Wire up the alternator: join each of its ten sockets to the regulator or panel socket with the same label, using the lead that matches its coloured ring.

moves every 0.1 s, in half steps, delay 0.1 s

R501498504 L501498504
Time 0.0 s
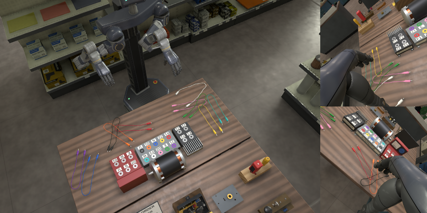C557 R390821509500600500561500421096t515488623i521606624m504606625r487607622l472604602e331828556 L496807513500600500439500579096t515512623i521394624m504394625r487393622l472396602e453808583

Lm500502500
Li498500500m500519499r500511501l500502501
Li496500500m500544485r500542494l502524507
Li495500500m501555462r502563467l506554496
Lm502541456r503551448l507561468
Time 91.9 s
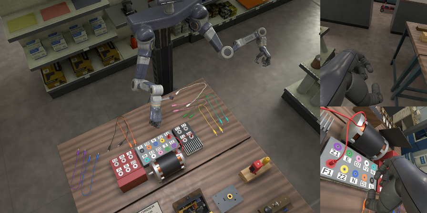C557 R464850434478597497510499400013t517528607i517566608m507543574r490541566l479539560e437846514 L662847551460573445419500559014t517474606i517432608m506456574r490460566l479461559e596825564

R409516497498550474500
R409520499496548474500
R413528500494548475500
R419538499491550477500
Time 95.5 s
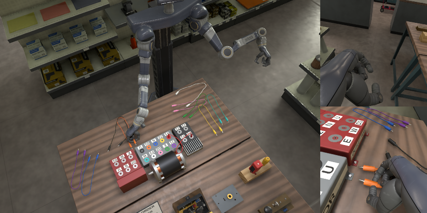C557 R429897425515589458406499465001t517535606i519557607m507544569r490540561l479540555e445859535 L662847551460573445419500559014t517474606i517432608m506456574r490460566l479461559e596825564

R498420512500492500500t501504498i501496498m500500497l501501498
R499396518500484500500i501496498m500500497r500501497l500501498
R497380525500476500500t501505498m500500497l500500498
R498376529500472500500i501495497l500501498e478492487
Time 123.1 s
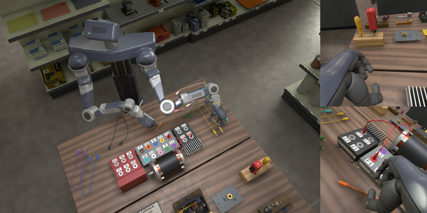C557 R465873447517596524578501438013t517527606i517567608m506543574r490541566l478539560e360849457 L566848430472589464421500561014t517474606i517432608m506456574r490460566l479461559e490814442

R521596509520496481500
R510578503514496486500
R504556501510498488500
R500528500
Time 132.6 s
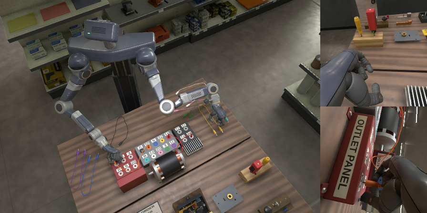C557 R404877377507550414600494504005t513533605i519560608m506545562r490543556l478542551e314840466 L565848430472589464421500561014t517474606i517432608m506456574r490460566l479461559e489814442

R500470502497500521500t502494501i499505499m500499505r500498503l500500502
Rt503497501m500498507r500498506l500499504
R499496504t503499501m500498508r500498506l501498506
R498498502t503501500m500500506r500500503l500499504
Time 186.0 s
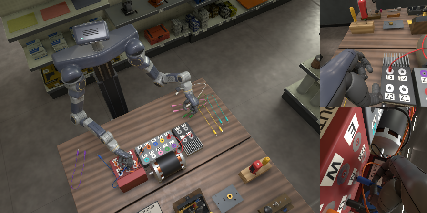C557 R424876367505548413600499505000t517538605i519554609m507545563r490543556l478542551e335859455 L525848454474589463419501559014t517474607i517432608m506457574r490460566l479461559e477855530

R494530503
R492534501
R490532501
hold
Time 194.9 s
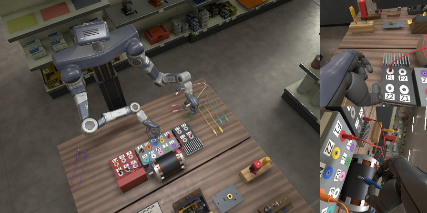C557 R469864411507553415600495505001t521535606i519557608m506545563r490543556l478542551e377815411 L525848454474589463419500559014t517474607i517432608m506457574r490460566l479461559e477855530

R496556501t500506497i500493496e506528515
R496532501t500504498i498495497
Ri498495497
hold
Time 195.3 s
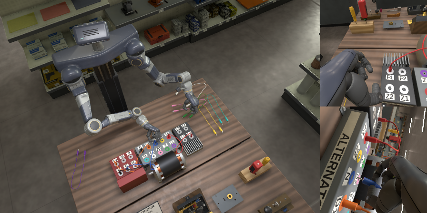C557 R469874411507550413600495506002t520534606i519557608m506545563r490543556l478542551e378819414 L525848454474589463419500559014t517474607i517432608m506457574r490460566l479461559e477855530

hold
hold
R498500498501500506500
R498502498500498512500
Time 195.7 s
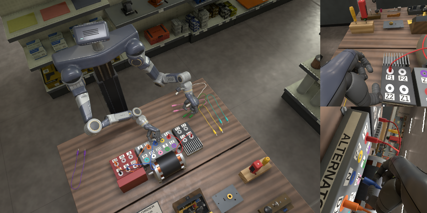C557 R469874411507550414600496506002t520534606i518557608m506545563r490543556l478542551e378819413 L525848454474589463419500559014t517474607i517432608m506457574r490460566l479461559e477855530

R498502498498496514500
R498502498500498514500
R498504498
R496506499501500504500
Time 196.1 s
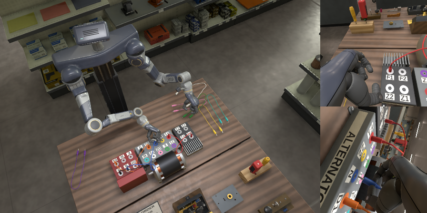C557 R469875410503550414600506507002t520534606i518557608m506545563r490543556l478542551e380817413 L525848454474589463419500559014t517474607i517432608m506457574r490460566l479461559e477855530

R496508501
R496508501
R496510501
R496512501
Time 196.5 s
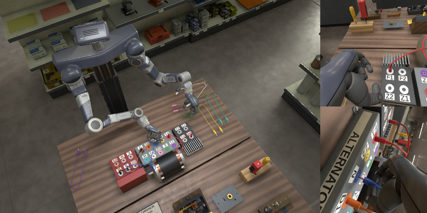C557 R468877410502551414599507507002t520534606i518557608m506545563r490543556l478542551e380818414 L525848454474589463419500559014t517474607i517432608m506457574r490460566l479461559e477855530

hold
Rt499506498i501494497
Rt500507497i502493496
Rt500508496i502491495
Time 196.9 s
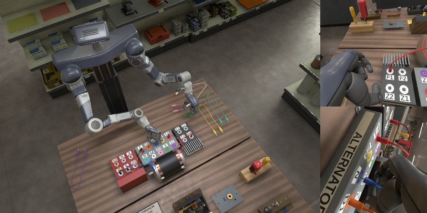C557 R468878410503550414599507507002t519534606i518557608m506545563r490543556l478542551e380818414 L525848454474589463419500559014t517474607i517432608m506457574r490460566l479461559e477855530

Rt501511494i502489493
R497502506t502517490i503483489r500500501l500500501
R497502510498500502500t502519489i504482488
R498502512499498504500i504481488r499500500
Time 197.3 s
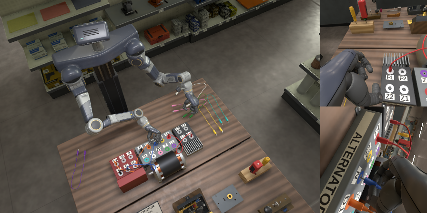C557 R468878410502550414599507507001t519535605i519557607m506545563r490543556l478542551e380818414 L525848453474589463419500559014t517474607i517432608m506457574r490460566l479461559e477855530

R498502512501498504500
R495504509i504481487
R495506507t502519489l500500499
R493510507
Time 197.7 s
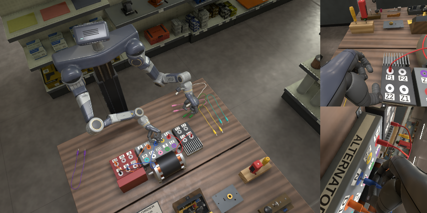C557 R469878411502550413599509508001t519535606i518557608m506545563r489543556l478542551e381818415 L525848453474589463419500559014t517474607i517432608m506457574r490460566l479461559e477855530

R493514507
hold
Ri504480485r500501500
hold
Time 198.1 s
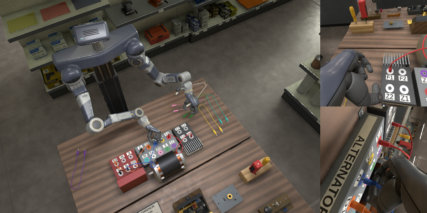C557 R469879412502550413599509508000t518536606i518557608m506545563r489543556l478542551e381819415 L525848454474589463419500559014t517474607i517432608m506457574r490460566l479461559e477855530

hold
R494506503t501510495i502489493
R494504503500500502500t500501500i500499500r500499500
R494502503t500498500i500501500
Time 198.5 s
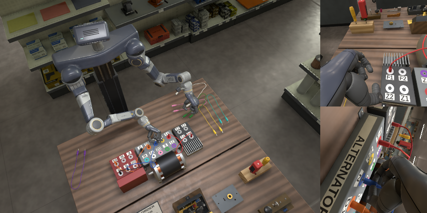C557 R469880412502550413599509508001t518535606i518557608m506545563r490543556l478542550e381819415 L525848454474589463419500559014t517474607i517432608m506457574r490460566l479461559e477855530

R496496501500500500500t500497501i500502500e504492497
R496480501501500490500t501496500i500503499e493492493
R496468503501500480500t500495500i499506499m500499503r500499502l500499501e482496490
R494474503m500499507r500497503l500499503
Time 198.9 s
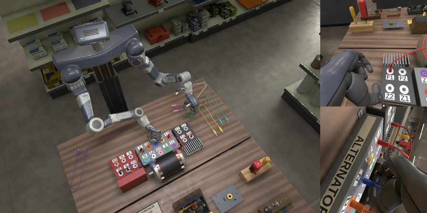C557 R468877412504550414600504508007t519531606i518561608m506545563r490542556l478542550e379818414 L525848453474589463419500559014t517474607i517432608m506457574r490460566l479461559e477855530

R496490501499500494500t499499500i499503500m500498507r500499506l501498506
R498498500500500498500m500500506r500499504
Rm500500505r500500503l501500502
Rt500504500i501496500r500500505l501500504
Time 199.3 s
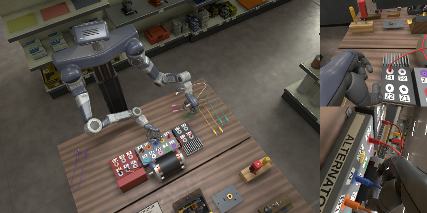C557 R468875412507550414600500508010t518529606i517565608m506543571r490540562l478539556e379818413 L525848454474589463419500559014t517474607i517432608m506457574r490460566l479461559e477855530

R498500498t500505500i501495500
R499502496i501495500
Ri501495500
Ri500495500
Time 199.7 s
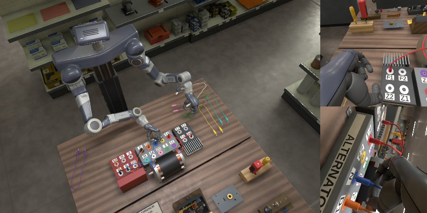C557 R468876411507550414600500508003t518534606i518560608m506543574r490540566l479539560e379818413 L525848454474589463419500559014t517474607i517432608m506457574r490460566l479461559e477855530

Rt500501500i500495500
R496500503t500502500i500495500
Rt500503500i501495499
R496500501t500504500i500499500
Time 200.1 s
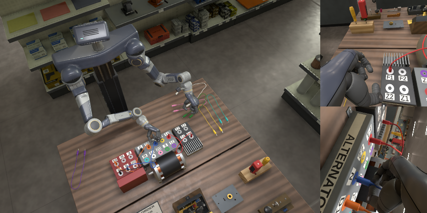C557 R468876412507550414600500508000t518535607i519554609m507543574r490540566l479539560e379818413 L525848454474589463419500559014t517474607i517432608m506457574r490460566l479461559e477855530

Rt500503498i501495497r500500499
Rt501511493i502488492m500500498r500500497l500500498
R498502500t502518488i504481487m500500497
R498506502t503520487i504480485m500500497r500500497l501500497
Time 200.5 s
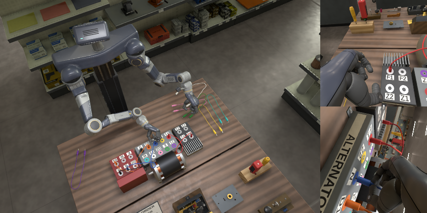C557 R468876411507550414600500508000t518537606i520554608m507543573r490540565l479539559e379818413 L525848454474589463419500559014t517474607i517432608m506457574r490460566l479461559e477855530

R494510503m500500497r500500497
R492514503m500500497l501501498
R492518503t503520487m500500497r500500497l500500498
R493520505m500500497l500500498
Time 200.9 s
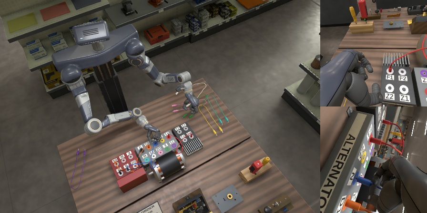C557 R468876411507549413600499507000t517538606i519554609m507544569r490540561l479540556e378819414 L525848454474589463419500559014t517474607i517432608m506457574r490460566l479461559e477855530

R493524505m500500497r500501497l500500498
R490528503
R490528501i505479484m500500497r500501497l500501498
R488530502
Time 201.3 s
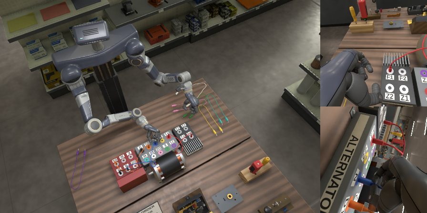C557 R468877412507549413600499508000t516538605i519554609m507544565r490541558l479540553e378820414 L525848454474589463419500559014t517474607i517432608m506457574r490460566l479461559e477855530

hold
Rm500501499r500501499l500501499
hold
hold
R494510501 L510498515
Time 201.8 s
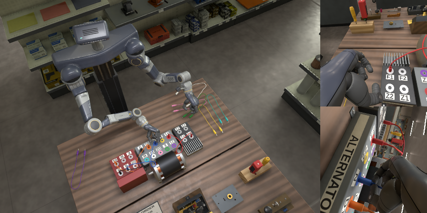C557 R468877412508549413600498508000t516538605i519554609m507544563r490542556l478542551e378820414 L525848454474589463419500559014t517474607i517432608m506457574r490460566l479461559e477855530

R498494502i505479485r500501499 L525498533
R500490502t503512493i503486490m500500502r500500501l501499501 L542498553500496500500
R498488502t501501499i500501496m500499507r500499504l501499504 L552496571500490500500
Rt500491502i499511499r500499506l500499505 L563496586500484500500
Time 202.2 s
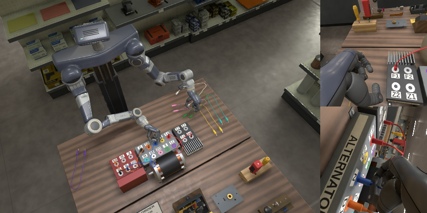C557 R468877412506551414600500508000t518537606i519554608m507544565r490542558l479541553e378819414 L534848464475589462417500556014t517474607i517432608m506457574r490460566l479461559e478854533

R496488503t499489502i498513499r500499505l500499504 L568498594500478500500
R496490503t499489502i498512501m500500502e506490497 L572498593500476500500e512490527
R498490500t500496499i500504500m499500505r500500502l500500502 L571500591500476500500e516486528
R499478508r500500502l500500502 L571500591500478500500
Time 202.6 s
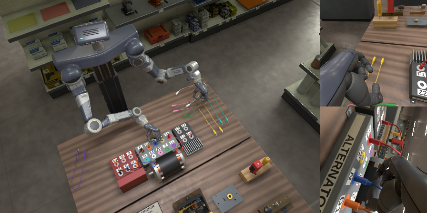C557 R468875412507550414600500507014t517527608i517567607m507543570r490541562l478540557e379818413 L548848481480589459410500543014t517474607i517432608m506457574r490460566l479461559e480852539

R497460519t500501499i500499500 L571498591500478498500
R490438530506500501500r500500502 L565498586502476498500
R483420535514500502500l501500501e494466483 L555498577502476500500
R458412530524500501500r500499501e468460472 L543498559500482500500
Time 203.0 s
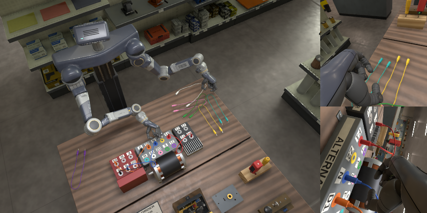C557 R467864417507553416600500508013t517527606i517567607m506543574r490541565l478540558e378813411 L564848500488589456404500527014t517474607i517432608m506457574r490460566l479461559e484848543

R428418518531502502500r500499501l501499501e436462464 L530498540500488498500
R403440499533502503500e402470461 L513498520502494498500
R387466484533500503500e373482469
R381484472533500503500e350488483
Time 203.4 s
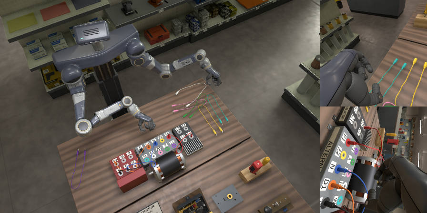C557 R451850420506571429600500508012t517528606i517567607m506543574r490540566l479539560e357806403 L570848508491589455402500519014t517474607i517432608m506457574r490460566l479461559e486847544

R380492468535500503500e337484501
R380498468535500503500e331474520
R382500468535502503500e334462537
R382502466535502503500
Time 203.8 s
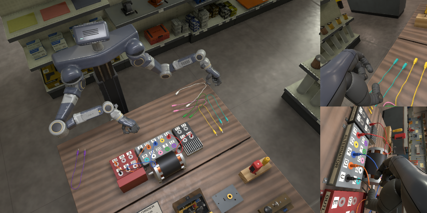C557 R426849414504586449600500508012t517528606i517567607m506543574r490540566l479539560e321801407 L570848508491589456402500519014t517474607i517432608m506457574r490460566l479461559e486847544

R382506466533500503500
R382512466533500503500
R384520466535500503500
R386526465535500503500e425502581
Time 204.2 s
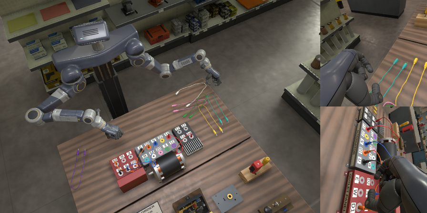C557 R400851408502596472600500508012t517528606i517567607m506543574r490540566l479539560e294791425 L570848508491589456402500519014t517474607i517432608m506457574r490460566l479461559e486847544

R388532467535500503500e446534572
R393540471535498503500e462540558
R395548472535498503500e479536539
R399558472535498503500e493538521
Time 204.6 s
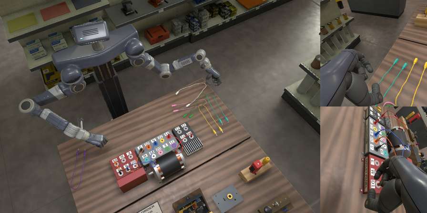C557 R376859401501600497600500508012t517528606i517567607m506543574r490540566l479539560e285798439 L570848508491589456402500519014t517474607i517432608m506457574r490460566l479461559e486847544

R403566473533498503500e505538505
R412574474533498505500e515538490
R418582477533498505500e525536474
R430584479533498505500e535540465
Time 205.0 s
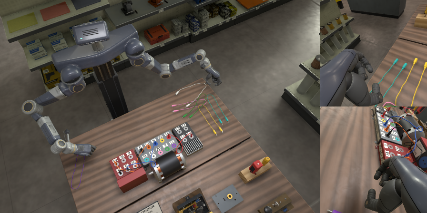C557 R356875397499597523600499509012t517528606i517567607m506543574r490540566l479539560e288807438 L570848507491589456402500519014t517474607i517432608m506457574r490460566l479461559e486847544

R445578481531498504500e545538457
R460564485525498505500e545530459
R470546490517498504500e538522466
R483524496508500503500
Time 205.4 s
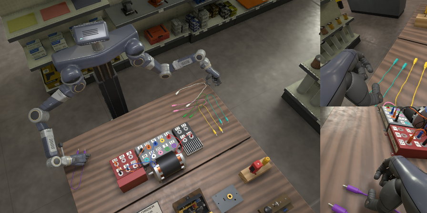C557 R345890394496590543599499510012t517528606i517567607m506543574r490540566l479539560e296814429 L570848507491589456402500519014t517474607i517432608m506457574r490460566l479461559e486847544

hold
hold
hold
hold
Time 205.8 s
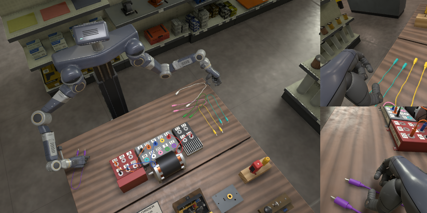C557 R344892394496589545599500510012t517528606i517567607m506543574r490540566l479539560e297815429 L570848508491589456402500519014t517474607i517432608m506457574r490460566l479461559e485847544

R500500500
R497502521t500501500i500499500
R494506555t501506498i501495498m500500498r500500498l500500498
R494512561t500502499i500498499m501500500r499500500l500500499
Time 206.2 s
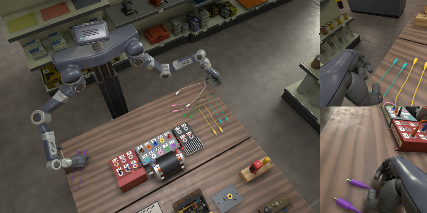C557 R343893399495589545599500510010t517529606i518565607m506543574r490540566l479539559e294815433 L570848507491589456402500519014t517474607i517432608m506457574r490460566l479461559e486847544

R497522533t501506498i501494498m500500498r500501498l500501498
R499530508t500498501i500501501m500500501r500500501l500500501
R500532500e513512490
R500524498t500501502i500497502
